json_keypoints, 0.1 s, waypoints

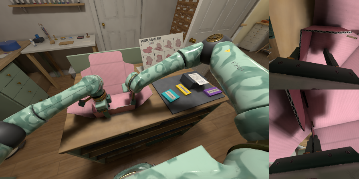R 542 -124 922, 60 -2 -80, 4 100 0, 3. L 454 41 878, -8 -10 -99, 100 -6 -8, 67. Base. Head -18 47. Camera 147 -25 1351, 65 -21 -73, -31 -95 0
{"right": {"points": [470.3, -120.8, 1017.5, 541.8, -135.1, 921.5, 542.7, -112.0, 921.5]}, "left": {"points": [463.5, 52.0, 997.2, 496.9, 38.1, 874.8, 410.1, 42.9, 881.6]}, "base": [0.0, 0.0, 0.000], "head": [-0.315, 0.820]}

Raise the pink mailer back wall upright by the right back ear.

{"right": {"points": [439.4, -119.6, 983.5, 527.4, -134.5, 902.4, 528.1, -110.4, 902.3]}, "left": {"points": [468.4, 53.1, 982.7, 498.4, 39.3, 859.1, 410.4, 43.8, 869.1]}, "base": [0.2, 0.7, 0.000], "head": [-0.310, 0.820]}
